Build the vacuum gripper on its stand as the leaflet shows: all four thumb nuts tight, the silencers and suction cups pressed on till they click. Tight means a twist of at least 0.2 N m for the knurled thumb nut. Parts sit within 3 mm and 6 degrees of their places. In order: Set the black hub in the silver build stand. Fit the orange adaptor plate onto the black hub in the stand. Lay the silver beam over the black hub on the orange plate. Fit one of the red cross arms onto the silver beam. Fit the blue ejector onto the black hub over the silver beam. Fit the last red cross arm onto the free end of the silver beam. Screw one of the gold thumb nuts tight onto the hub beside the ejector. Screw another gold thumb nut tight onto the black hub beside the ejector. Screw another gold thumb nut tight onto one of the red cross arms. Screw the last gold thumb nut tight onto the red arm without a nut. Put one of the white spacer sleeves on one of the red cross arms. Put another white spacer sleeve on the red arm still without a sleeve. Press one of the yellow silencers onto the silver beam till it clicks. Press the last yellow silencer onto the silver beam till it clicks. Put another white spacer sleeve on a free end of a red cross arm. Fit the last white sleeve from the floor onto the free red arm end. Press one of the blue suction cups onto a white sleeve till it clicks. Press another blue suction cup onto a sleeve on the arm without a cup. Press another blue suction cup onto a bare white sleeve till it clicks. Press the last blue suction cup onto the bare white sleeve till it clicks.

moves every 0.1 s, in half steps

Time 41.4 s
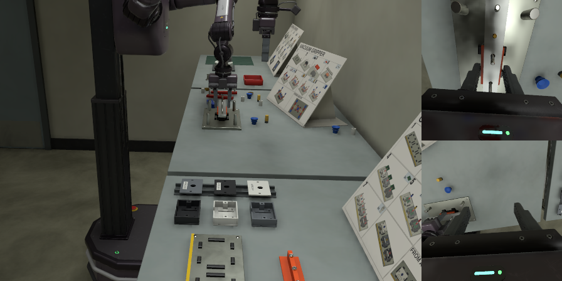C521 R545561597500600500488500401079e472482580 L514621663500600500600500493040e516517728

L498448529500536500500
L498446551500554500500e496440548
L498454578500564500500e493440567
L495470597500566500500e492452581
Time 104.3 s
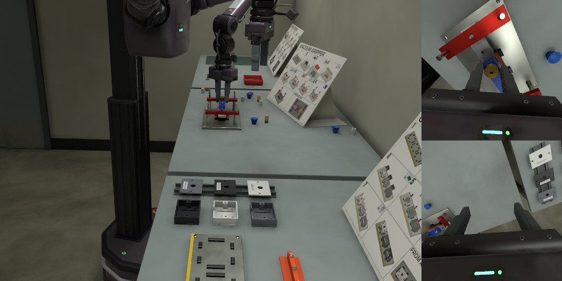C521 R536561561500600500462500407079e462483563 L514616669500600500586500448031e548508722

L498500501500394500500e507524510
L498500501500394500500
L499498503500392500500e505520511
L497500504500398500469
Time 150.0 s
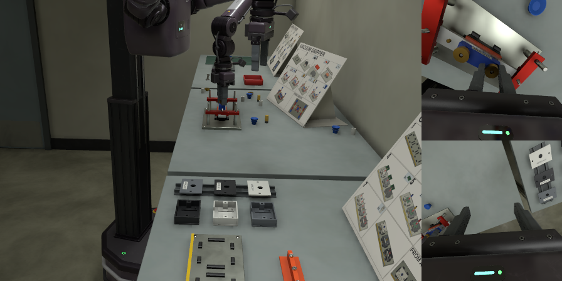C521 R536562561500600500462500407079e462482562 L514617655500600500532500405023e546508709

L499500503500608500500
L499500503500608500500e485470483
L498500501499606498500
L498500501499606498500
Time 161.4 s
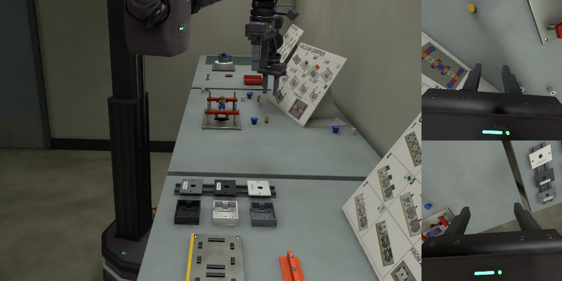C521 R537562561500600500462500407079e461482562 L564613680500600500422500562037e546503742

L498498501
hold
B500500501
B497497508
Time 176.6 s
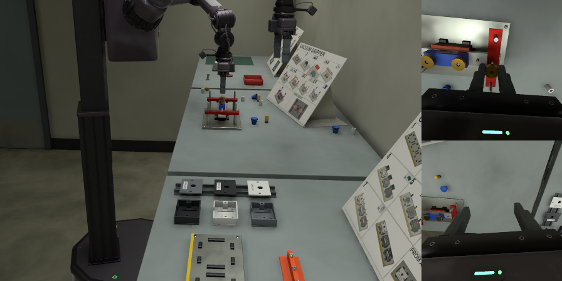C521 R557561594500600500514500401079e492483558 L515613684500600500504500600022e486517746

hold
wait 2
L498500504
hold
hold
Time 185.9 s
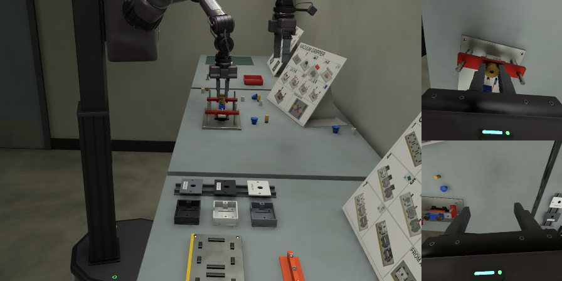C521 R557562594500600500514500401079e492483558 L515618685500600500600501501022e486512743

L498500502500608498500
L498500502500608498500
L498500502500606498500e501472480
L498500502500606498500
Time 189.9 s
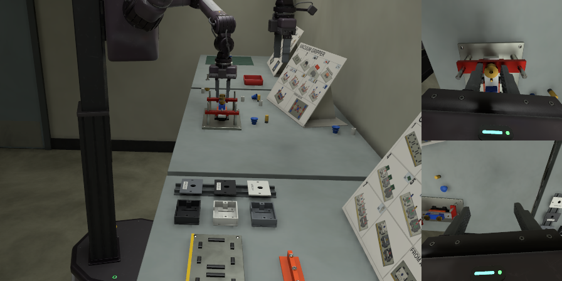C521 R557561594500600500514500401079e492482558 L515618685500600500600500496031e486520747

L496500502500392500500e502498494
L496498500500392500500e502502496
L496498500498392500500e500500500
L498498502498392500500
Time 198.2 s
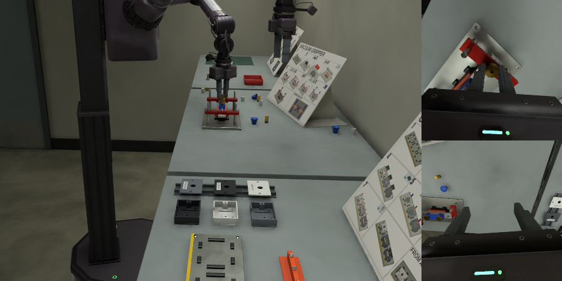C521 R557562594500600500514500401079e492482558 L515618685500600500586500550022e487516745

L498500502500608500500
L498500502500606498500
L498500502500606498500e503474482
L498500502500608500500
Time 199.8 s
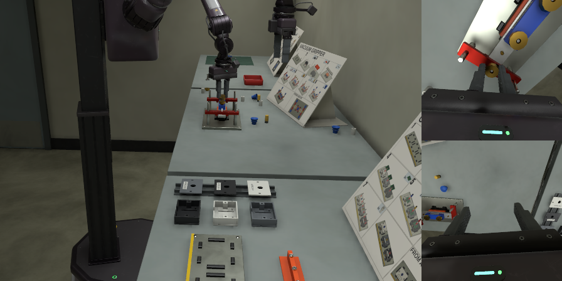C521 R557562594500600500514500401079e492483558 L515618685500600500407500463022e487501735

L498500500498608500500e500502498
L498500500500608500500e502504500
L496500500500606500500
L498500500498606500500e502502498
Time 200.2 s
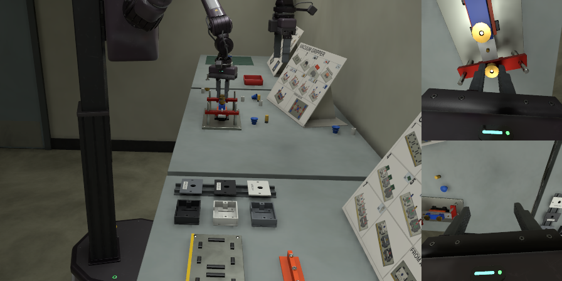C521 R557561594500600500514500401079e492482558 L515618685500600500410500543022e487500735

L496500500500600500510
L496498500500554500509
L496500500500502500500
L498500500498448500500
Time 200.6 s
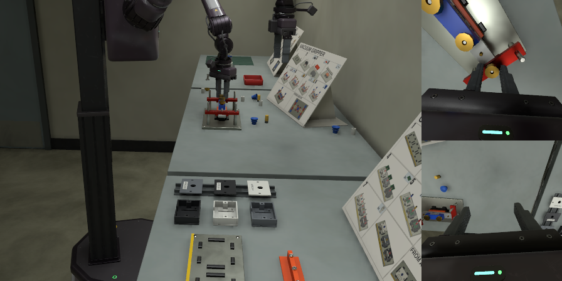C521 R557562594500600500514500401079e492482558 L515619685500600500424500565032e487499734

L498498502500408500500
L498498504500394500500
L498500502500392500500
L498500502500392500500
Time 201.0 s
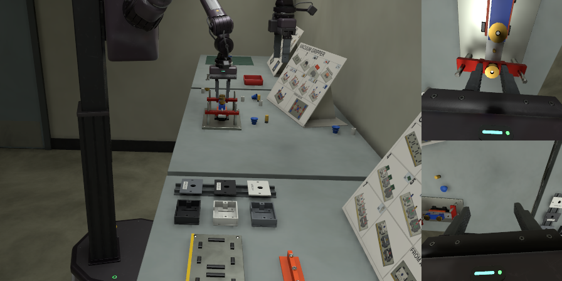C521 R557561594500600500514500401079e492482558 L515619685500600500401500490031e487506739

L498498502500392500500
L498498500500392500500
L498498500500392500500
L498500502500392500500
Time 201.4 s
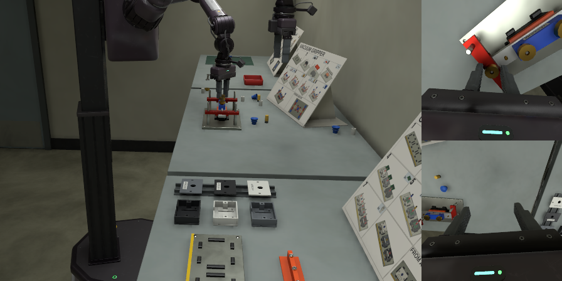C521 R557562594500600500514500401079e492482558 L515618685500600500440500420031e487513743

L498500502500392500500e500522508
L496500502500394500500
L496498502500394500500
L498498500500392500500
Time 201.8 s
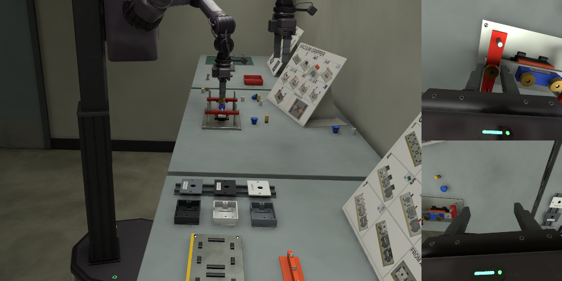C521 R557562594500600500514500401079e492483558 L515618685500600500519500402031e486519746

L498500500500392500500e502512498
L498500502500392500500e502500494
L498498502500392500500e500504500
L496498502500392500500e500500500
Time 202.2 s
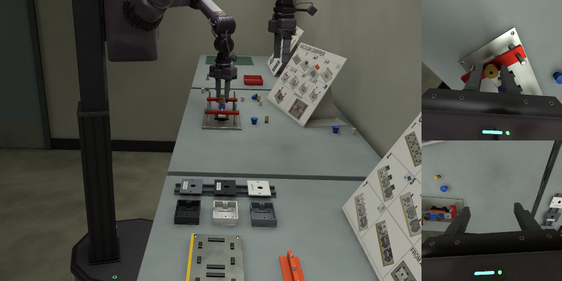C521 R557562594500600500513500401079e492483558 L515618685500600500585500448031e486521747

L496498500500394500500
L498500500500394500500e502496496
L498500502500392500500
L498498502500392500500e502500496
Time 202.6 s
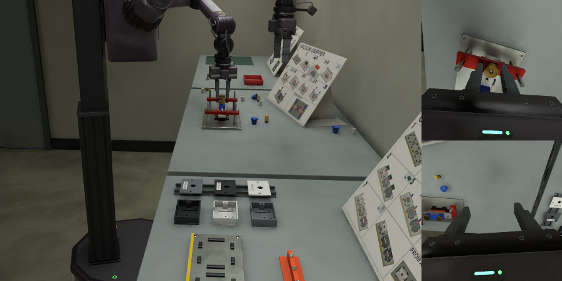C521 R557561594500600500514500401079e492483558 L515619685500600500596500527031e486521747

L498498502500392500500e502496496
L498498502500392500500e502502496
L496500502498392500500e500500498
L496500502498392500500
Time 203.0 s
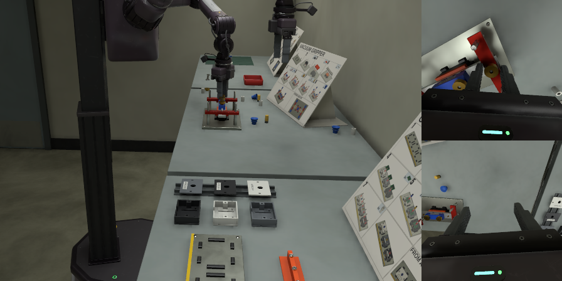C521 R557562594500600500514500401079e492483558 L515619685500600500545500589031e486520746

L498498502500398500469e500518502
L498498502500432500500
L498498500500470500500
L498500500500490500500
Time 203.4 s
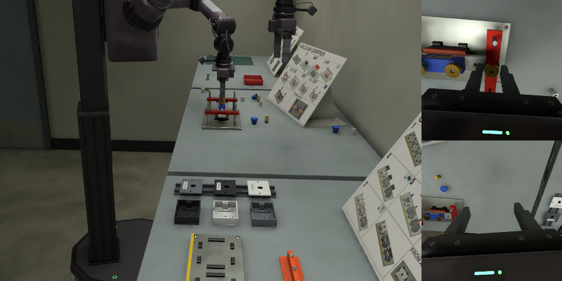C521 R557561594500600500514500401079e492483558 L515618685500600500504500600027e486523747

hold
L496500502
hold
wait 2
L496500502500516500500
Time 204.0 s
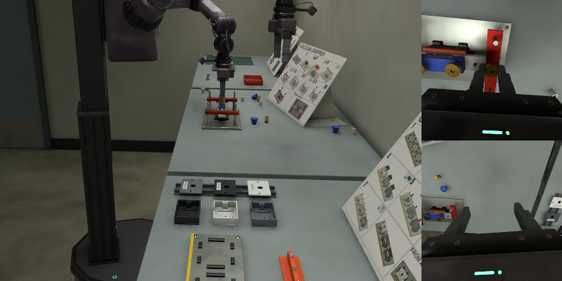C521 R557562594500600500514500401079e492483558 L515618685500600500504500600022e486523747

L496500502500538500500
L496500502500568500500e502484496
L498500502500594500500
L498500502500606500500e505476486
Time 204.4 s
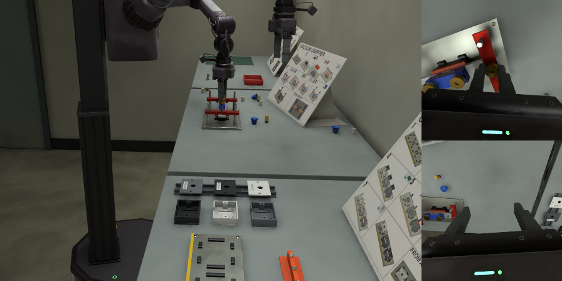C521 R557561594500600500514500401079e492482558 L515618685500600500551500586022e486520746

L498500502500608500500
L498500502500608500500e503472488
L498500502500608500500
L498500502500606500500
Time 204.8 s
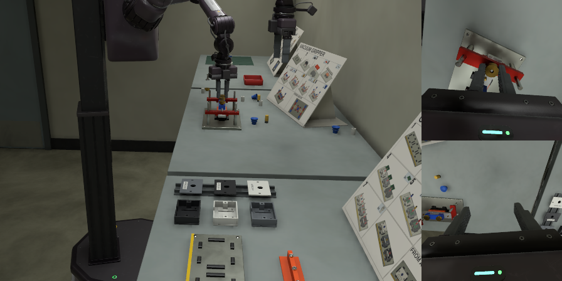C521 R557562594500600500514500401079e492483558 L515618685500600500598500521022e487514744

L498500502500606500500e503472484
L498500502500608498500
L498500502500608498500
L500500502500608500500e501472478
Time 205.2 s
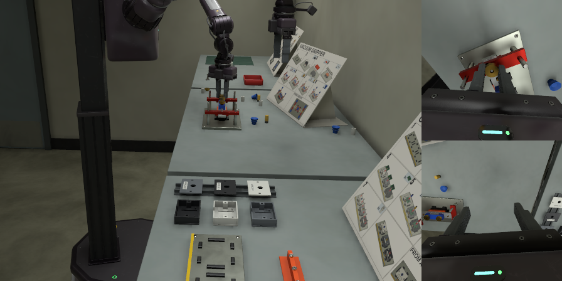C521 R557561594500600500514500401079e492482558 L514618685500600500582500443022e487508741

L500500502500608500500
L500500502500608498500
L500500502500608498500
L500500502500608498500e501488488
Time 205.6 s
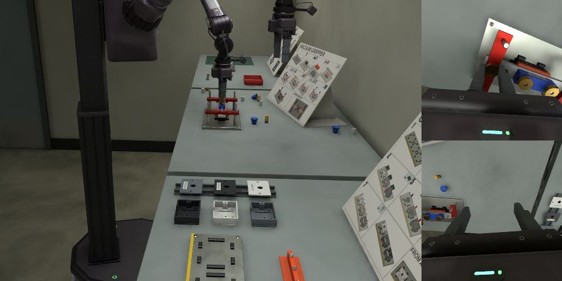C521 R557561594500600500514500401079e492483558 L514618685500600500513500401022e487502736

L500500500498608498500
L500500500498608500500e502500494
L500500500500608498500e502506504
L500500500498610498500e502504500
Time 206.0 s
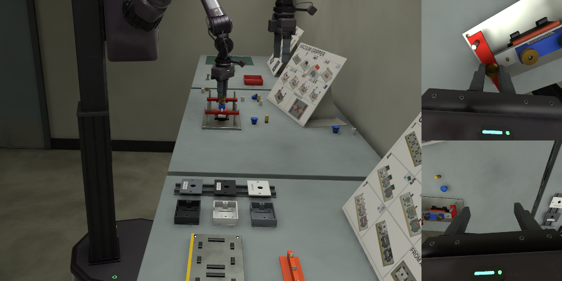C521 R557561594500600500514500401079e492483558 L514618685500600500437500423022e487501735

L498500500498610500500e502506498
L496500500500610500500e502504498
L496500500500612498500e502504498
L496500500500612498500e502504498
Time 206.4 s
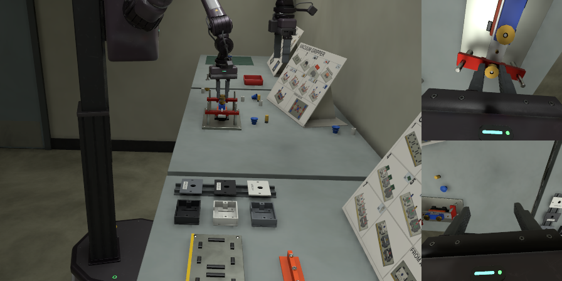C521 R557562594500600500513500401079e492483558 L515619685500600500400500495023e487501736

L496500502500602500500e502504496
L498498502500564500500
L498498502500524500500
hold
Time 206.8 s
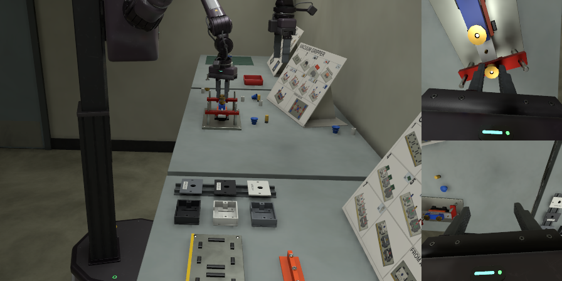C521 R557562594500600500514500401079e492483558 L515619685500600500409500542024e487500735

hold
L498498502500500500510
L498498502500500500507
hold
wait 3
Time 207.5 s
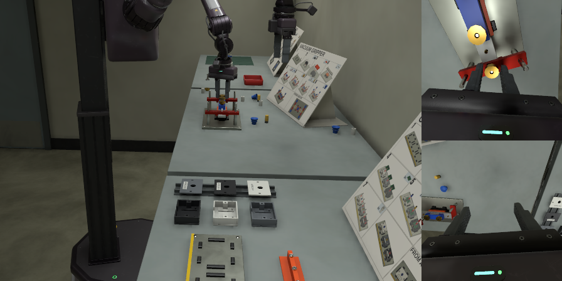C521 R557561594500600500514500401079e492483558 L515619685500600500409500542031e487500735

L498490502
L498476502
L496472506500492500500
L493480516500478500500
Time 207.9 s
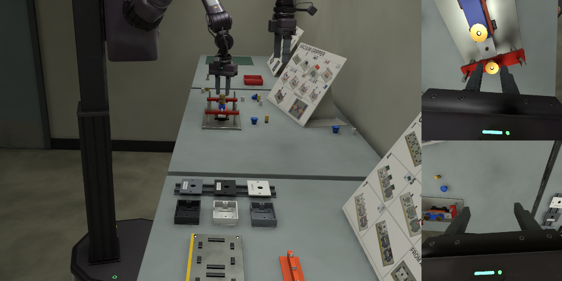C521 R557562594500600500514500401079e492483558 L515615685500600500408500540031e485498736

L490488535500466500503
L489492561500458500500
L485496583498454500500e464516574
L480500597500454500500e453530591
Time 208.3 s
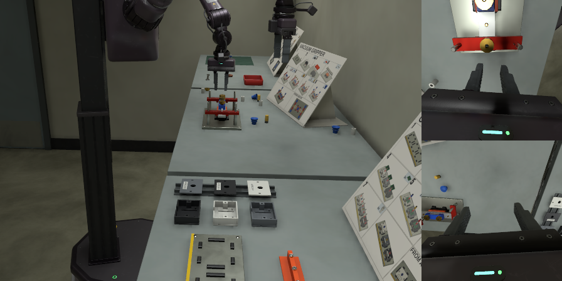C521 R557562594500600500514500401079e492483558 L513613697500600500401500511034e479499749

L478504605500454500500e443546595
L478504607500456500500e435544584
L478506605500454500504e430540574
L478508605500448500500e426544566
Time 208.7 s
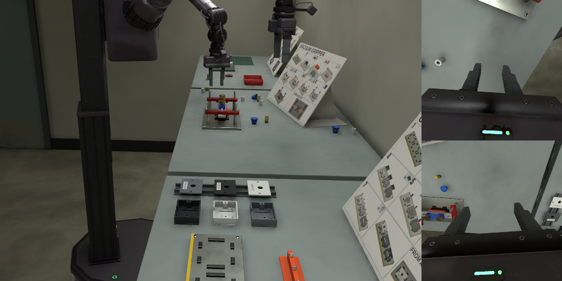C521 R557561594500600500514500401079e492483558 L508614721500600499403500475038e464508769

L478506605502442500500
L480504605502438500500
L482504605500438500500
L482504603500440500500
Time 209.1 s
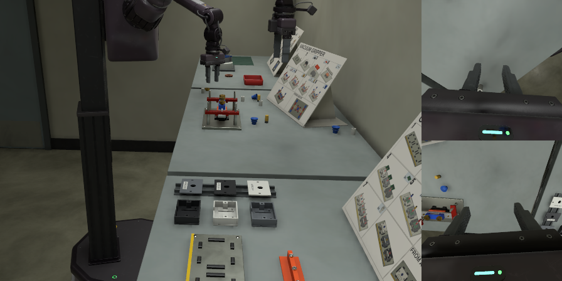C521 R557561594500600500514500401079e492483558 L504615744500600499424500434038e447514779

L480506605500440500503
L480506605500438500500
L482508599502440502504
L485512589502446502500
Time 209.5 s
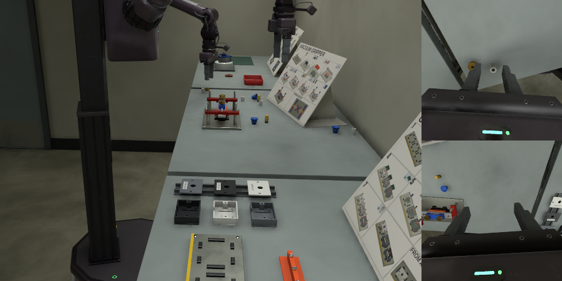C521 R557561595500600500514500401079e492483558 L500617767500600499462499407038e434519783

L488516569502452500500
L491516546502462498500
L495512526500476498500
hold
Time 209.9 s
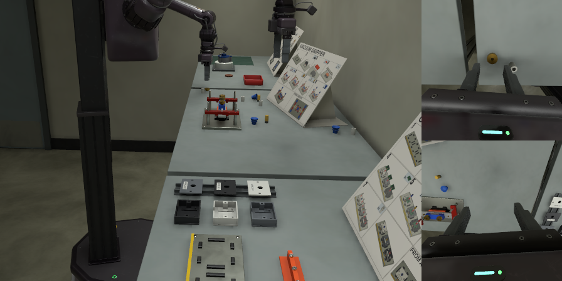C521 R557561595500600500514500401079e492483558 L498621779500600499491499400042e431521784

hold
hold
L498498498
L498510496
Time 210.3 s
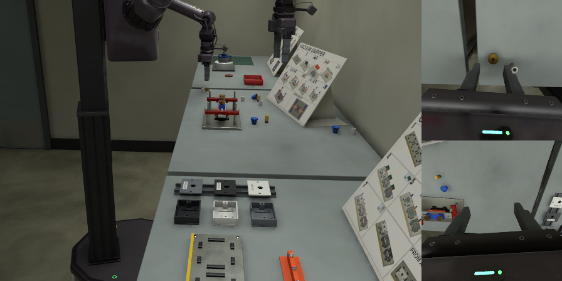C521 R557561594500600500514500401079e492483558 L499621779500600499491499400042e431521784

L500528494e516514499
L500540494e522518497
L500544496e522514497
L500540496502500500500e522516497
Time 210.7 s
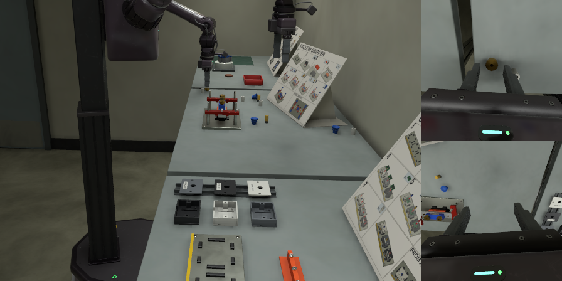C521 R557561595500600500514500401079e492483558 L499629778500600499491499400042e434524784

L498534498e520512497
L496524498500500500500
hold
hold
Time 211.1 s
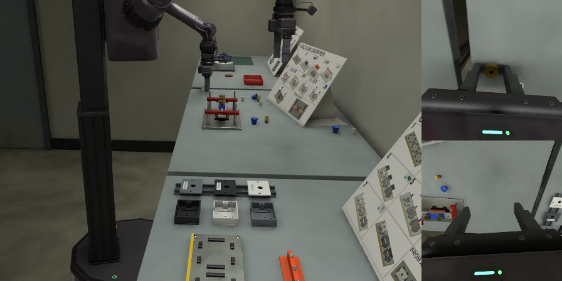C521 R557561595500600500514500401079e492483558 L499635778500600500491500400042e436526783

L500498498500500500460
L500498498500500500460
L498498500500500500460
hold
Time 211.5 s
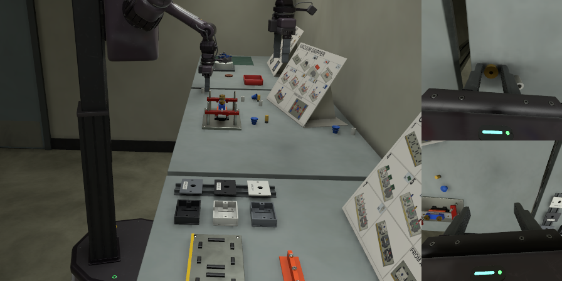C521 R557561594500600500514500401079e492483558 L499635778499600500491500400026e436526783

L498498498500500498474
L498498498
hold
hold
hold
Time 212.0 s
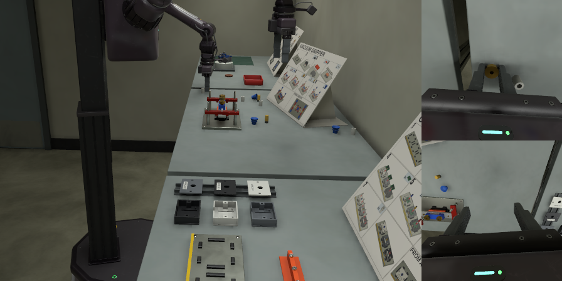C521 R557561595500600500514500401079e492483558 L499635778500600500491500400024e435526783

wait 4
L498498496
hold
hold
hold
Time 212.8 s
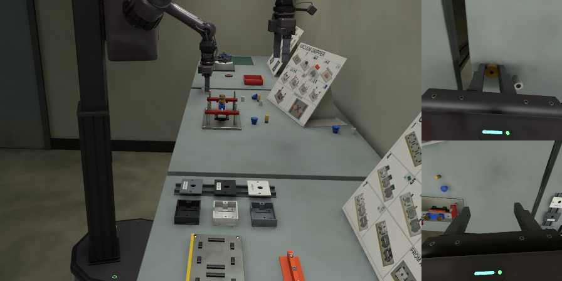C521 R557561595500600500514500401079e492483558 L499635778500600500491500400024e436526783

L498476500
L498452500
L498442498
L498446496500498502500
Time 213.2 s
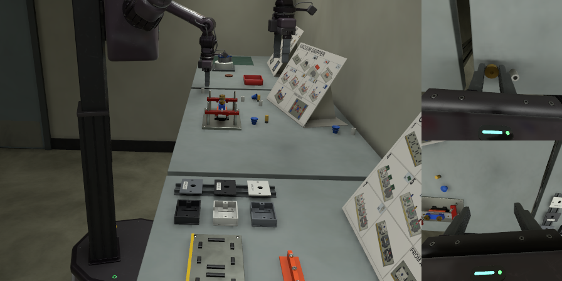C521 R557561595500600500514500401079e492483558 L499627778501600500491500400024e432524784

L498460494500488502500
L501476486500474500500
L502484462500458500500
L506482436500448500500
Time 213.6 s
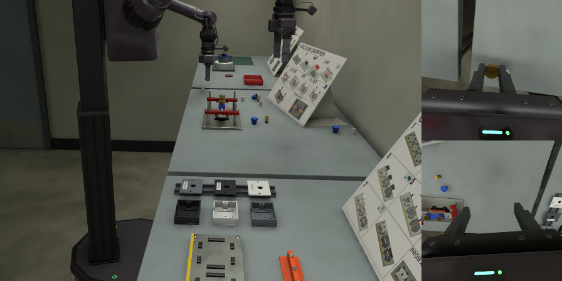C521 R557561595500600500514500401079e492483558 L500620774500600500511500401024e432523784

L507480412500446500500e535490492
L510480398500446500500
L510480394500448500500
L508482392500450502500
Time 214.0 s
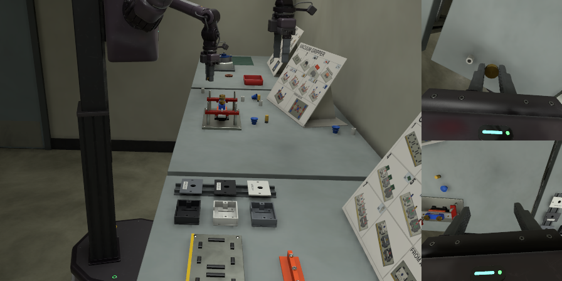C521 R557561594500600500514500401079e492483558 L502616753500600500550500413022e439522782

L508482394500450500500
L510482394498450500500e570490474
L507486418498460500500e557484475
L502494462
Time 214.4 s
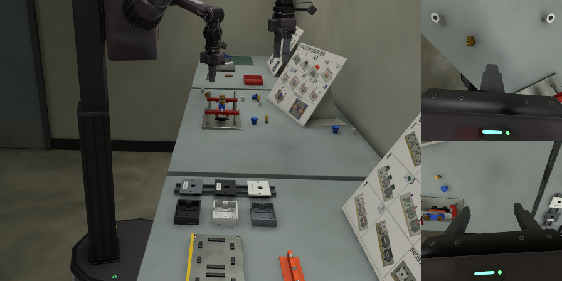C521 R557561594500600500514500401079e492482558 L504613731500600500576500435000e453519777

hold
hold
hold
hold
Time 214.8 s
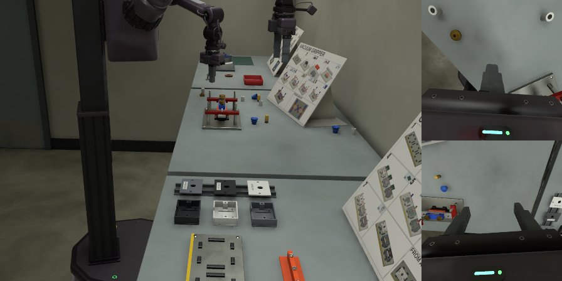C521 R557561594500600500514500401079e492483558 L504613730500600500577500437000e453519777

L498498500
L496496504500500500510
L489492517500498500509
L482490531500496500521
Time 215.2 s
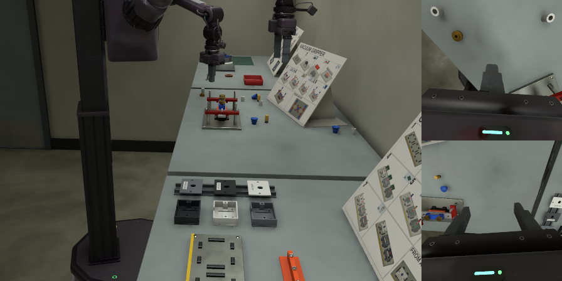C521 R557562594500600500514500401079e492483558 L503612732500600500578500437000e451519778

L478494537500496500500
L476500541500494500532
L476502543500494500500
L473506547500496500513
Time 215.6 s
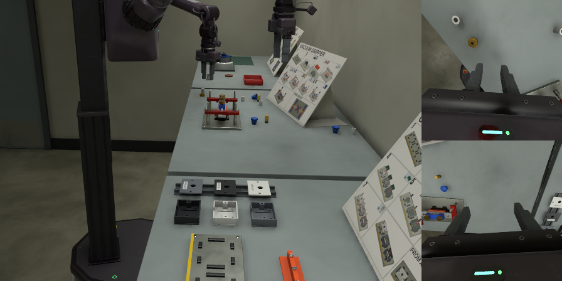C521 R557561594500600500514500401079e492483558 L499612741500600500580500440032e442520782

L471512554500496500500
L471518552500496500503
L480524535
L489522517
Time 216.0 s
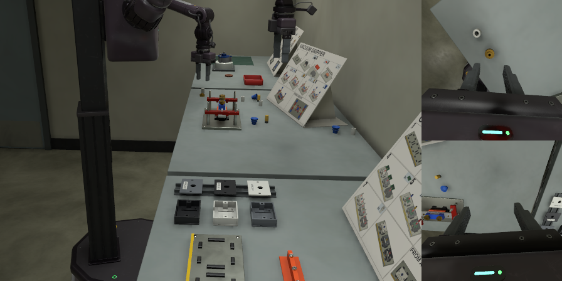C521 R557561595500600500514500401079e492483558 L493616751500600499582500442041e432523784

L494512506502498500500
L498502500
hold
hold
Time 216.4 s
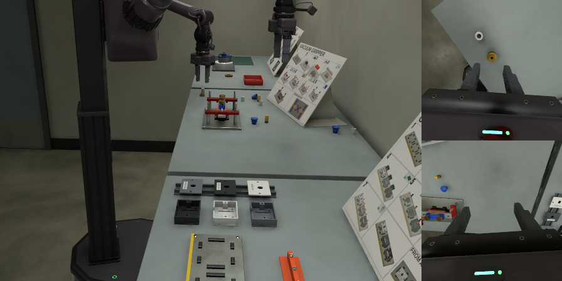C521 R557561594500600500514500401079e492483558 L493618752500600500582500443041e432524784

L498502502513514489500
L500506506527530476500
L500506504534536470500
L500506504534536466500
